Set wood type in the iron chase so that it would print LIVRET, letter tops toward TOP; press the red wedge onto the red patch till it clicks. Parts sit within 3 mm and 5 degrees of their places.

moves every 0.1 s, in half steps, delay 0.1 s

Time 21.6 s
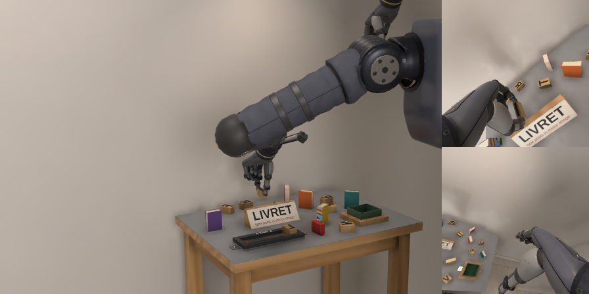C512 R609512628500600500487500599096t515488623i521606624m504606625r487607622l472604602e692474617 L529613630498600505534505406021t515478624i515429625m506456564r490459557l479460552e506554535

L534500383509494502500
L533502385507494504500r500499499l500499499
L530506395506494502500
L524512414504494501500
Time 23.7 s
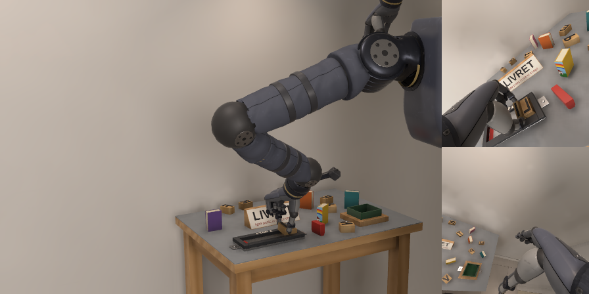C512 R609512628500600500487500599096t515488623i521606624m504606625r487607622l472604602e692474617 L540628595495599513541514410021t515478624i515429625m506455563r490457556l478458551e504545514

L498504506482500493500
L499504504484500492500
L499506504491500495500
L500506503
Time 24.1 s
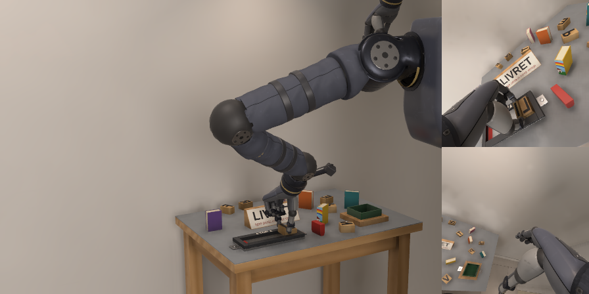C512 R609512628500600500487500599096t515488623i521606624m504606625r487607622l472604602e692474617 L540629596500600502541502409021t515478624i515429625m506455563r490457556l478458551e503544517

L503504503
L504502501
L506502502
hold
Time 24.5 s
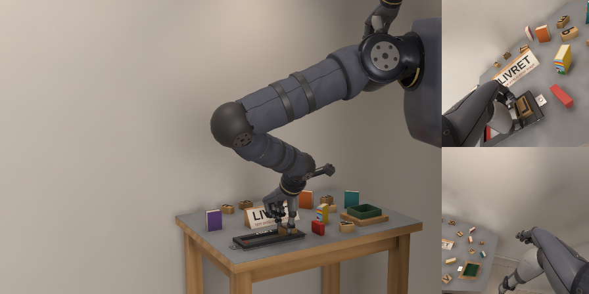C512 R609512628500600500487500599096t515488623i521606624m504606625r487607622l472604602e692474617 L540630596500600500541500409021t515478624i515429625m506455563r490457556l478458551e503545517

L503500503
hold
L503500500
hold
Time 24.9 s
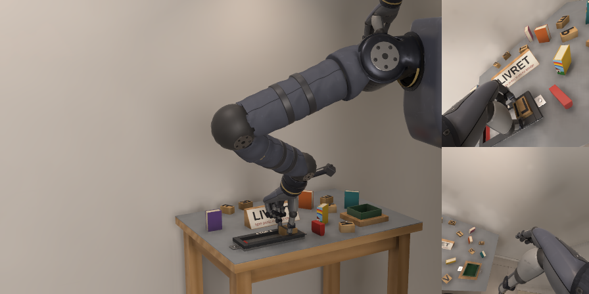C512 R609512628500600500487500599096t515488623i521606624m504606625r487607622l472604602e692474617 L540630596500600501541500409021t514478624i515429625m506455563r490457556l478458551e504546517

Lt502487497i502513497
Lt501496499i501504499
Lt500501500i500499500
Lt500502500i500498500
Lt500503500i500497500
Lt500504500i500496500
Lt501505500i500495500m500501505r500500503l500502504
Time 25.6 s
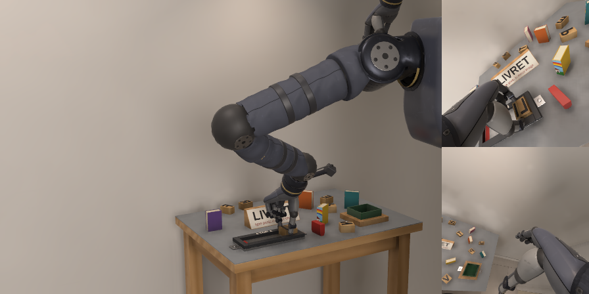C512 R610512628500600500487500599096t515488623i521606624m504606625r487607622l472604602e692474617 L541630596500600501541500409026t514481624i515426625m506455563r490457556l478458551e504546517

Lm500502507r500501504l500501503
Lt501502500m500501509r500502507l501502506
Lm500500506l500500503
L500498500m500499504r500499503l500500503
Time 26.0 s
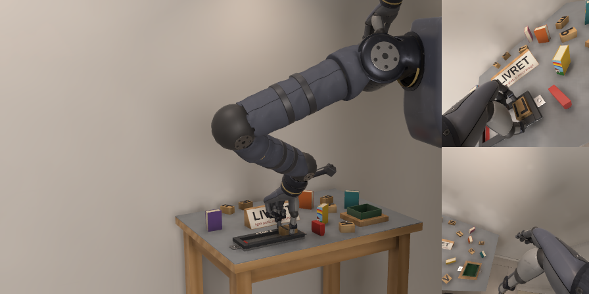C512 R609512628500600500487500599096t515488623i521606624m504606625r487607622l472604602e692474617 L541630596500600501541500409031t515485624i515421625m506457571r490459562l478460556e504546517

L500488500r500500502l500500502
L500472500r500500502
L503446500500502500500m500500501r500501503
L506430502500508500500r500501501l501500501
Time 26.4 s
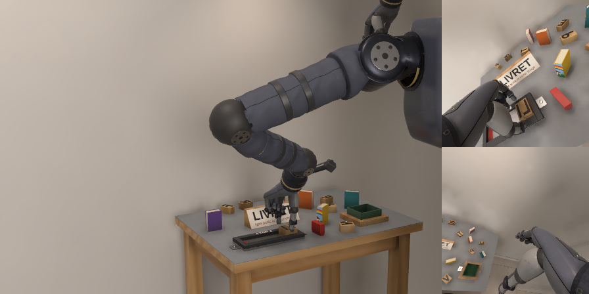C512 R609512628500600500487500599096t515488623i521606624m504606625r487607622l472604602e692474617 L541623596500600501541501409032t515486624i515421625m506456574r490459565l478460558e502541519

L520446504500526500500r500501501
L533472507500542500500l500501501
L542488509498556499500l500501501
L549496509498564499500
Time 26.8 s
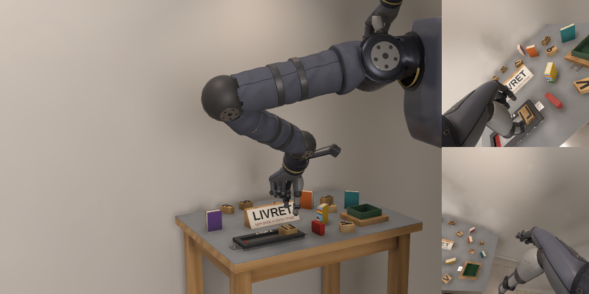C512 R610512628500600500487500599096t515488623i521606624m504606625r487607622l472604602e692474617 L546616597500600500519500402032t515486624i515421625m506456574r490460566l479461559e499532521

L551500511500568500500
L552500509500568500500
L551500511500568500500
L552500512500568500500
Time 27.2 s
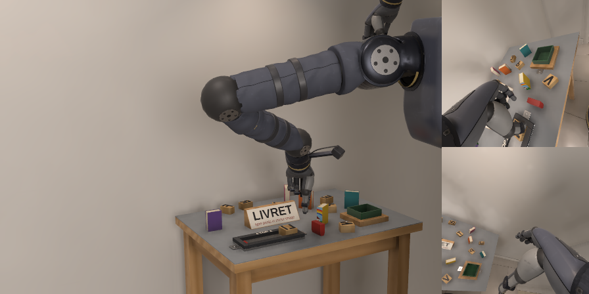C512 R609512628500600500487500599096t515488623i521606624m504606625r487607622l472604602e692474617 L557616599500600499468499405032t515486624i515421625m506456574r490460566l478461560e499532523

L551500511501568498500
L552500509501568498500
L551500511500568500500
L552500509500568500500
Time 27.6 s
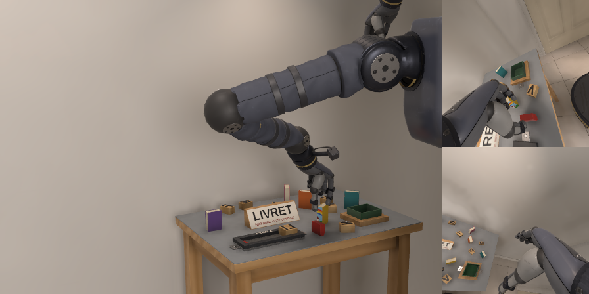C512 R609512628500600500487500599096t515488623i521606624m504606625r487607622l472604602e692474617 L568616602500600500426500433032t515486624i515421625m506456574r490460566l478461560e500539529

L554498510500568500500
L552498509500568500500
L551500508500566500500
L546502507500560500500
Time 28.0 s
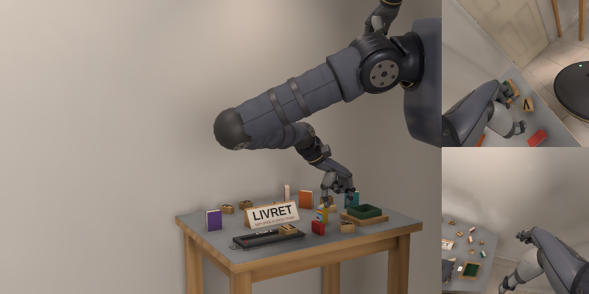C512 R609512628500600500487500599096t515488623i521606624m504606625r487607622l472604602e692474617 L580616604500600500402500478032t515486624i515421625m506456574r490460566l478461560e505551541

L531502507501542498500
L517504504500524500500
L507504501500510500500
hold
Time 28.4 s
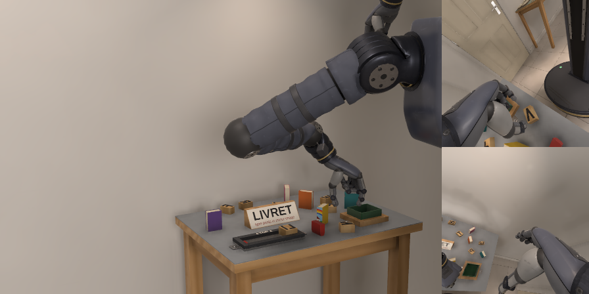C512 R610512628500600500487500599096t515488623i521606624m504606625r487607622l472604602e692474617 L586616605500600500400500506032t515486624i515421625m506456574r490460566l478461560e511558550

hold
hold
L500506500
L500514500500498500500
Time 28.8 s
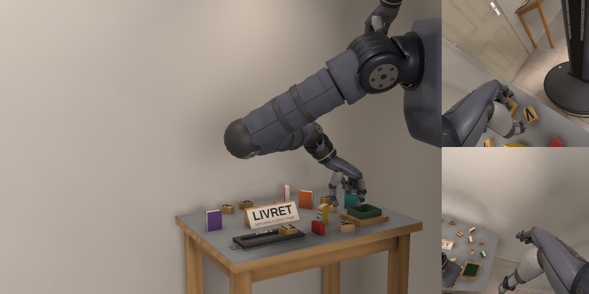C512 R609512628500600500487500599096t515488623i521606624m504606625r487607622l472604602e692474617 L586617605500600500400500506032t515486624i515421625m506456574r490460566l478461560e511558551

L500530497
L500546497
L500554500
L502552501
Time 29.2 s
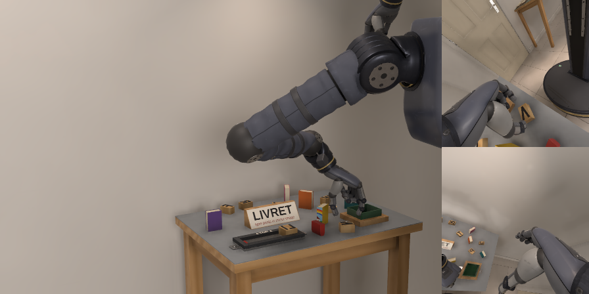C512 R609512628500600500487500599096t515488623i521606624m504606625r487607622l472604602e692474617 L586624604500600500400500505032t515486624i515421625m506456574r490460566l478461560e512561550

L500536500
L500520500
hold
hold
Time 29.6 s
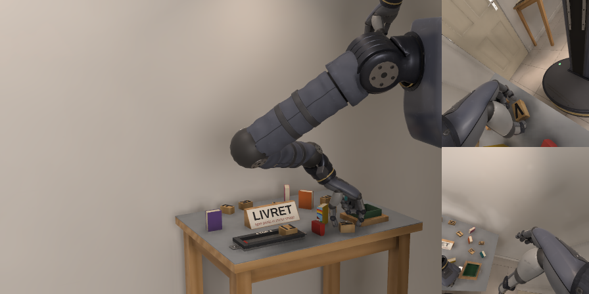C512 R609512628500600500487500599096t515488623i521606624m504606625r487607622l472604602e692474617 L586631605500600500400500505032t515486624i515421625m506456574r490460566l478461560e514564550

hold
Lt500495500i500505500
L500500500
Lt500495500i500505500
Lt500496500i500505500
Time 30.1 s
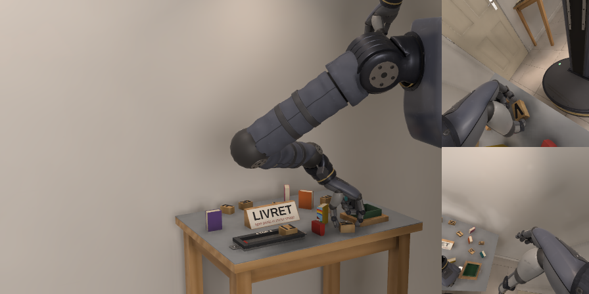C512 R609512628500600500487500599096t515488623i521606624m504606625r487607622l472604602e692474617 L586631605500600500400500505025t515481624i515426625m506456574r490460566l478461560e514564550

Lt500496500i500505500
Li500505500
Lt500496499i501505499m500500499r500499499l500500499
Lt501489498i502511498m500500497r500500497l501500498
Lt501483497i502516496l501500497
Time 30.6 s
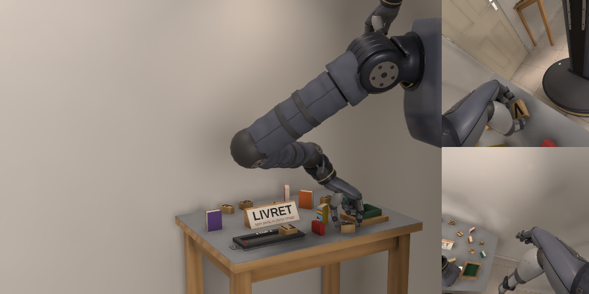C512 R609512628500600500487500599096t515488623i521606624m504606625r487607622l472604602e692474617 L586631605500600500400500505022t515480624i515429625m507456573r490460565l479461559e514564550

Lm500500497r500500497
L500492500t501482496i502517496m500500497r500500497l501499497
L500476500m500500497r500500497
L500450500m500500497r500500497l500500498
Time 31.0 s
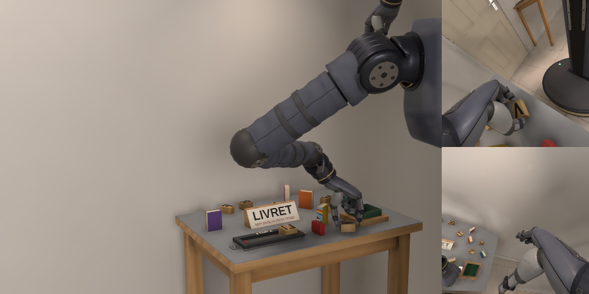C512 R609512628500600500487500599096t515488623i521606624m504606625r487607622l472604602e692474617 L586630605500600500400500505021t515478624i515429625m507456570r490460562l479461556e514564550

L497420500500502500500t502483496i502518496m500500497r500500497l500500498
L483418496500510500500
L459444490500524497500m500500497r500499497l500499498
L432472485498542493500
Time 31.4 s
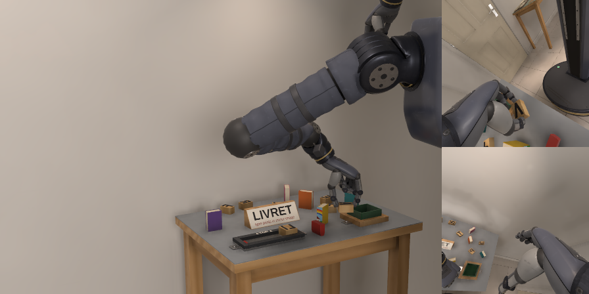C512 R610512628500600500487500599096t515488623i521606624m504606625r487607622l472604602e692474617 L582614604501600501401501514021t515478624i515429625m507456566r490460558l479460553e509556549

L404492481496558492500
L391500478495566493500m500499498r499499499l500499499
L387500477495568493500
L387500477495568493500
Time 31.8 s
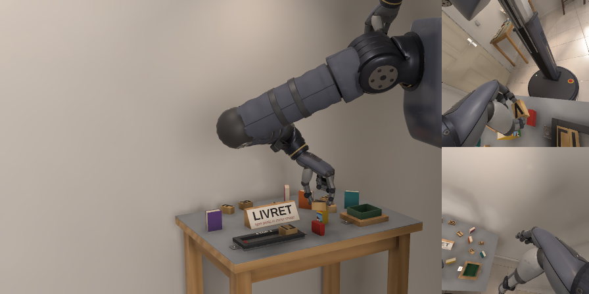C512 R609512628500600500487500599096t515488623i521606624m504606625r487607622l472604602e692474617 L562613600505600497415506552021t515478624i515429625m507456564r490459557l478459552e507552549

L388502475492568494500t501483496r500498499l500499499
L398506479493564496500
L416512483493552499500e500492518
L443528487494536501500e500490518
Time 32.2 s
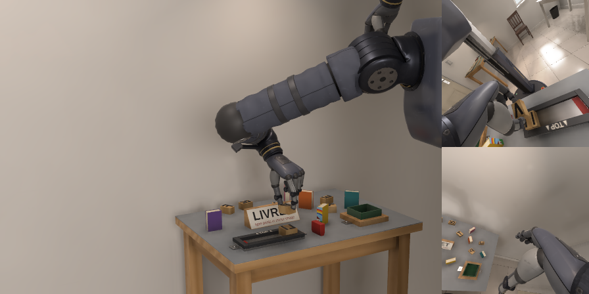C512 R609512628500600500487500599096t515488623i521606624m504606625r487607622l472604602e692474617 L540613595507599490448512585021t515478624i515429625m507455563r490457556l478458551e506549551

L473552496497518500500e508504519
L493558499499506502500
L498542499
L501522498
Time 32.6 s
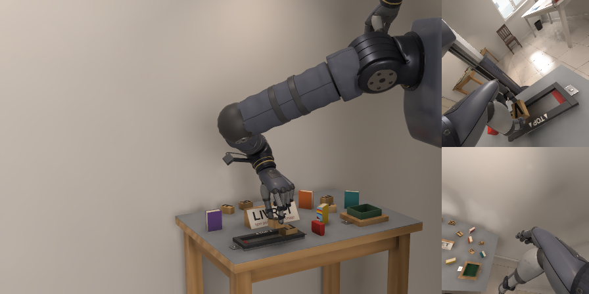C512 R609512628500600500487500599096t515488623i521606624m504606625r487607622l472604602e692474617 L534623594506599487459515590021t515478624i515429625m507455563r490457556l478458551e507550555

L501510498
hold
hold
L500498500
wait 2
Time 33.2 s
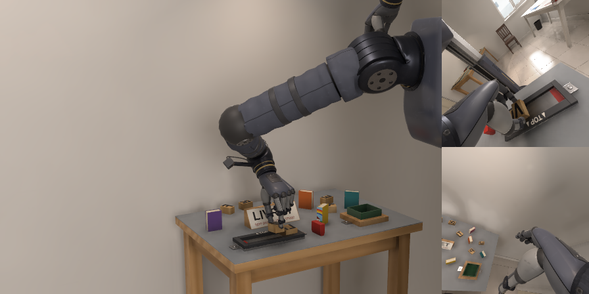C512 R609512628500600500487500599096t515488623i521606624m504606625r487607622l472604602e692474617 L534625594506599487459514590021t515478624i515429625m507455563r490457556l478458551e508551555

L500498500
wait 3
L502504501501502498500
L504508501501502496500
L504510501
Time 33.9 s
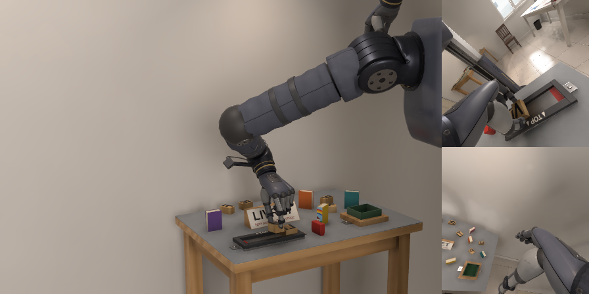C512 R609512628500600500487500599096t515488623i521606624m504606625r487607622l472604602e692474617 L534626594506599488460514591021t515478624i515429625m507455563r490457556l478458551e508551555

L504508501
L503506503
L500502503502500501500
L500502500507500504500
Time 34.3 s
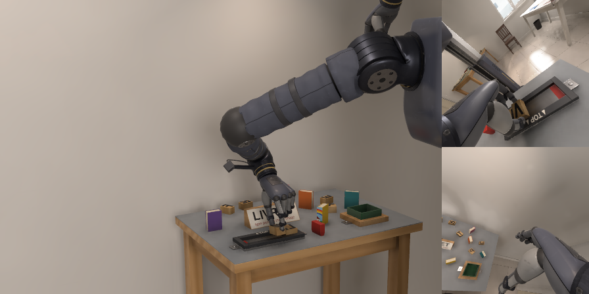C512 R609512628500600500487500599096t515488623i521606624m504606625r487607622l472604602e692474617 L535627594507599487460514591021t515478624i515429625m507455563r490457556l478458551e509552555

L500502497513500506500
L502504494516500508500
L504504493515500507500
L504506495510500503500
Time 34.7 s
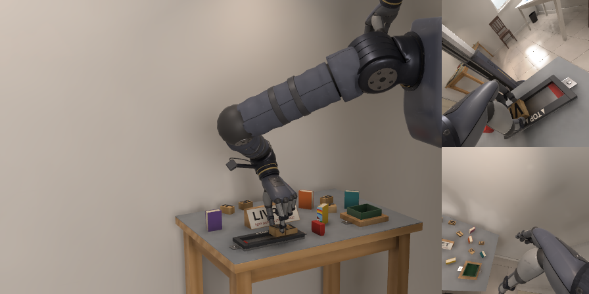C512 R609512628500600500487500599096t515488623i521606624m504606625r487607622l472604602e692474617 L535628594503600497460504591021t515478624i515429625m507455563r490457556l478458551e507551552

L501506498t500483496i503518495
L503504500
L504504501
L506502502
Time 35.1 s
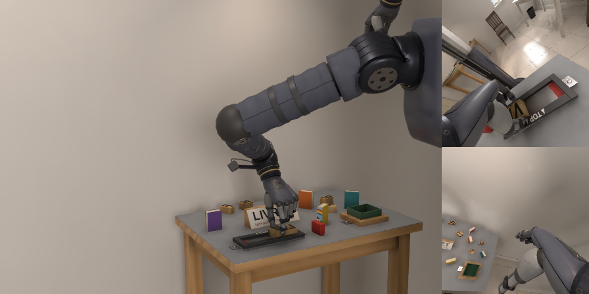C512 R609512628500600500487500599096t515488623i521606624m504606625r487607622l472604602e692474617 L535629594502600500460500592021t514479624i515429625m507455563r490457556l478458551e506550550

hold
L504500501
hold
hold
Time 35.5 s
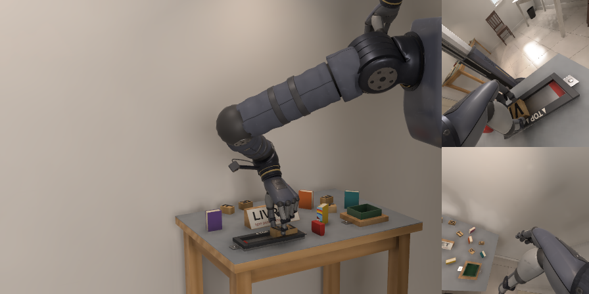C512 R609512628500600500487500599096t515488623i521606624m504606625r487607622l472604602e692474617 L536630594502600500460500591022t516479624i516429625m507455563r490457556l478458551e507551551

Lt500487497i502513497
Lt500496499i501504499
Lt500501500i500499500
Lt500502500i500498500
Lt499503500i499497500
Lt500504500i500496500
Lt499505500i499494500m500501505r500502504l500502503
Lt500503500i500496500m500502507r500501504l500501503
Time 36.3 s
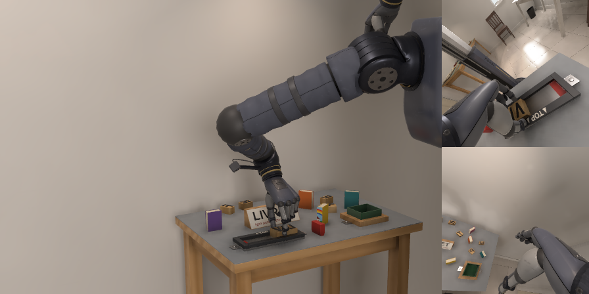C512 R610512628500600500487500599096t515488623i521606624m504606625r487607622l472604602e692474617 L536630594502600500460501592028t516483624i515425625m507455563r490457556l478458551e507551551

Lm500501509r500502507l501502506
Lr500500504l501501503
L500498500m500499504r500500504
L500488500r500500502l500500502
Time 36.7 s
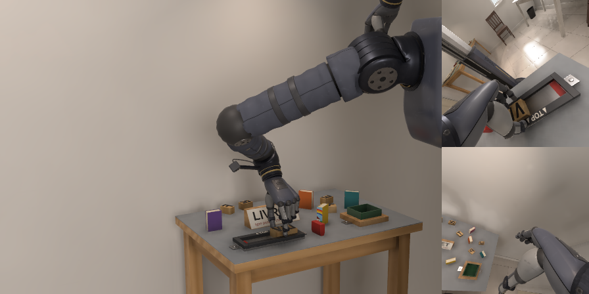C512 R609512628500600500487500599096t515488623i521606624m504606625r487607622l472604602e692474617 L536630594502600500460501592031t516485624i515422625m507457572r490459563l479460556e507551551

L500472500r500500502
L499448502500498500500
L498432509500492500500r500501501l500500502
L492446532500478500500m500500501r500501501
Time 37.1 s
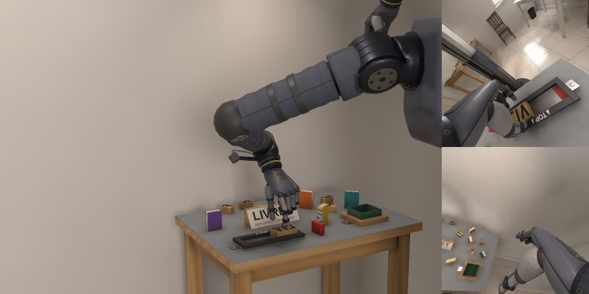C512 R609512628500600500487500599096t515488623i521606624m504606625r487607622l472604602e692474617 L536621594502600501458500591032t516486624i515422625m507456574r490459565l478460558e505548550

L486472555500462497500
L480488574503446497500r500500501l501501501
L477498585503438497500
L476500589505434497500
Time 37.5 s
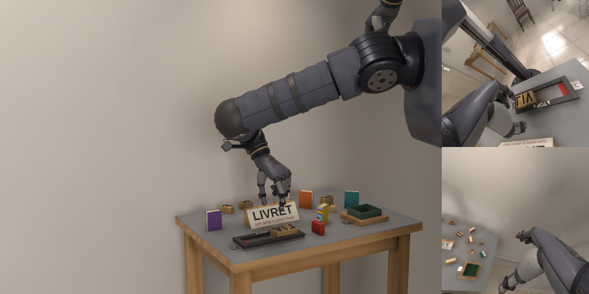C512 R609512628500600500487500599096t515488623i521606624m504606625r487607622l472604602e692474617 L533615607503600502431500573032t516486624i515422625m507456574r490460566l479461560e506547553

L479500589505434497500e511506530
L477500587506434499500
L476500589506434499500
L478500590506436499500
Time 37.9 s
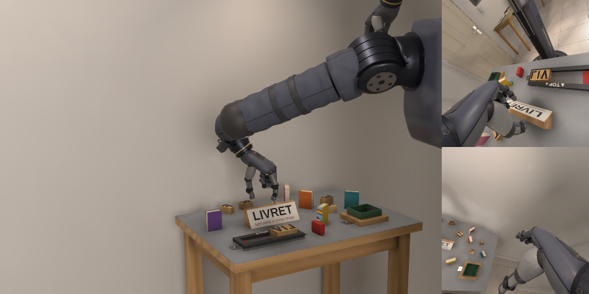C512 R609512628500600500487500599096t515488623i521606624m504606625r487607622l472604602e692474617 L528615627503600507405501531032t516486624i515422625m507456574r490460566l479461560e509549559

L479500589506436502500
L479500589506434502500
L479500589506434502500
L480502584507438504500
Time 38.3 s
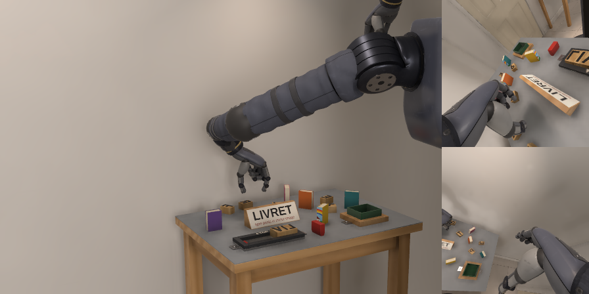C512 R609512628500600500487500599096t515488623i521606624m504606625r487607622l472604602e692474617 L523615647499600510402501482032t516486624i515422625m507456574r490460566l479461560e513551566

L482502578507444504500
L487502557505460504500
L493504531503478503500
L497504510502490501500
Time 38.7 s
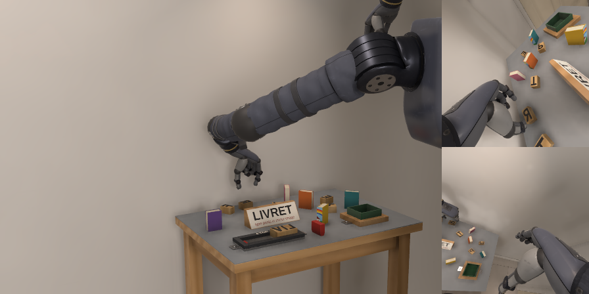C512 R609512628500600500487500599096t515488623i521606624m504606625r487607622l472604602e692474617 L519616661493599511414500449032t516486624i515422625m507456574r490460566l479461560e516552571

L500502503
hold
hold
hold
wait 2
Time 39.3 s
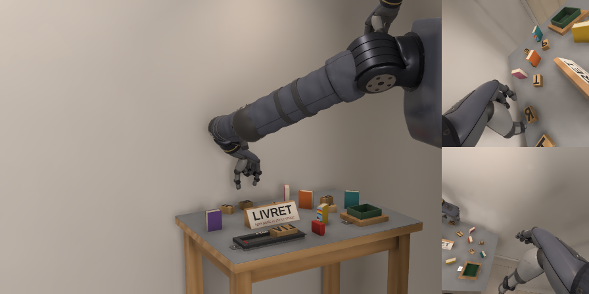C512 R609512628500600500487500599096t515488623i521606624m504606625r487607622l472604602e692474617 L519616662493599512416500446032t516486624i515422625m507456574r490460566l479461560e517553572

L500502497
hold
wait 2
L502506501
L500514503
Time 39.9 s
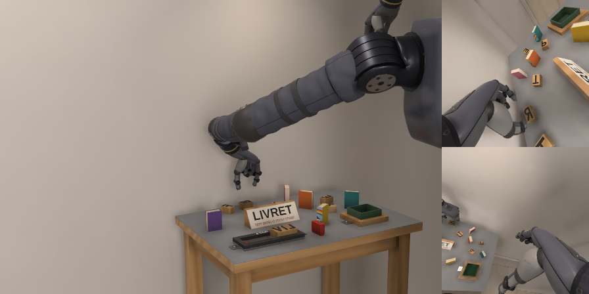C512 R609512628500600500487500599096t515488623i521606624m504606625r487607622l472604602e692474617 L519617662493599512416500446032t516486624i515422625m507456574r490460566l479461560e517553571

L499530504e511504515
L496546505
L495552506
L496550507
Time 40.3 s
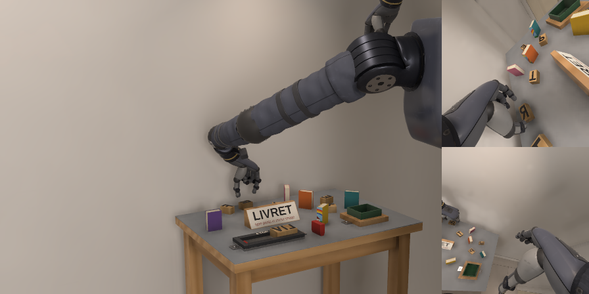C512 R609512628500600500487500599096t515488623i521606624m504606625r487607622l472604602e692474617 L519625663493599512416500446032t516486624i515422625m507456574r490460566l479461560e519554574

L498536506
L499520502
L498508499
hold
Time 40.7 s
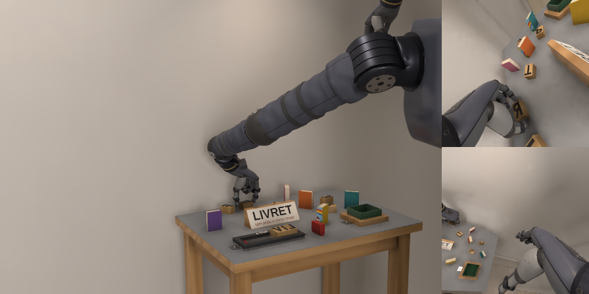C512 R610512628500600500487500599096t515488623i521606624m504606625r487607622l472604602e692474617 L518631664493599512416500446032t516486624i515422625m507456574r490460566l479461560e525557579

hold
hold
Lt500496500i500504500
Lt500495500i500505500
Li500505500
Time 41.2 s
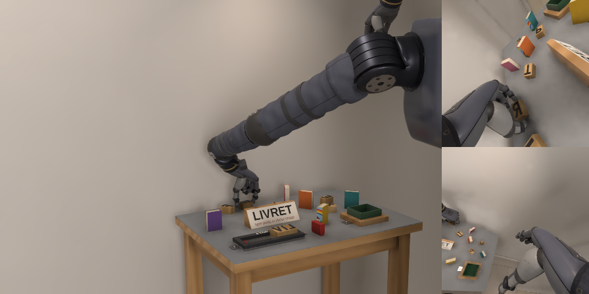C512 R609512628500600500487500599096t515488623i521606624m504606625r487607622l472604602e692474617 L518632664493599512416500446029t516484624i515423625m507456574r490460566l479461560e525557579

Lt500496500i500505500
Lt499496500i499505500
Li499505500
Li501504499m500500499l500500499
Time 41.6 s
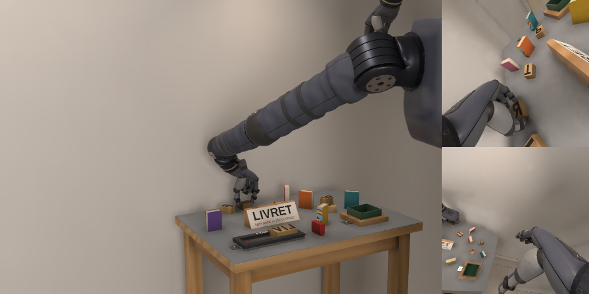C512 R609512628500600500487500599096t515488623i521606624m504606625r487607622l472604602e692474617 L518631664493599512416500446023t515480624i515428626m507456574r490460566l479461560e525557579

Lt501490498i502510497m500500497r500500497l500500498
Lt502484497i503516496l501500497
Lt502483496m500500497r500500497
L502498501t502482496i502517496m500500497r500500497l501499497
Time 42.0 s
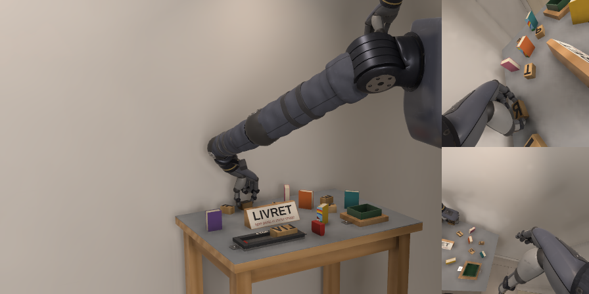C512 R609512628500600500487500599096t515488623i521606624m504606625r487607622l472604602e692474617 L518632664493599512416500446021t515480624i516430625m507456572r490460564l479461558e525557579

L503486500m500500497r500500497
L503468497m500500497r500500497l500500498
L502440491m500500497r500500497l500500498
L507416485500498500500
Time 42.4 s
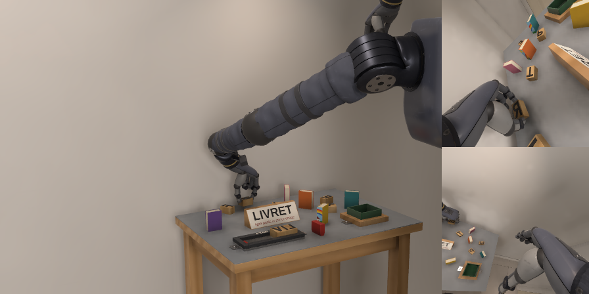C512 R610512628500600500487500599096t515488623i521606624m504606625r487607622l472604602e692474617 L519627663493599512416500446021t516479624i516429625m507456568r490460561l479461555e523556577

L507426469500488500500m500500497r500499497l500499498
L509452451501476498500e441472418
L510478428503462497500m500500497l500499498
L512494409504450495500
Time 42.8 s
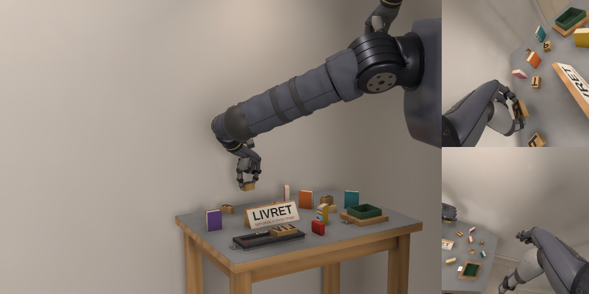C512 R610512628500600500487500599096t515488623i521606624m504606625r487607622l472604602e692474617 L520613655491599511423500436021t516479624i516429625m507456565r490459558l479460553e511551563

L515498409504450495500m500499498r499499499l500499499
L516498420504454495500
L516500427504456495500
L513500431504458495500r500499499l500499499e486454439
